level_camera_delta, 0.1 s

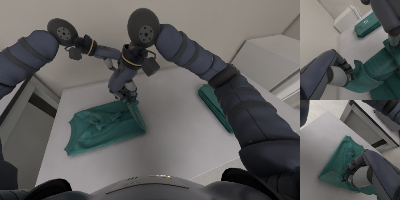R -76 288 230, 17 99 5, -95 17 -28, 1, tips 15 35 125, 22 50 126, 4 51 126, -12 48 122, -28 49 109. L -135 289 392, 16 99 6, -91 17 -38, 0, tips 13 -39 124, 16 -55 126, 2 -52 126, -13 -47 121, -27 -49 109. Base. Head -3 52. Camera 544, 0 78 62, 100 0 0

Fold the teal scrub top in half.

R500499501500500500499t504535483i496480490m501490494r500499500l500500500 L500498501t506467483i504520492m503510495r500500500l500499500 B500500500 E499500
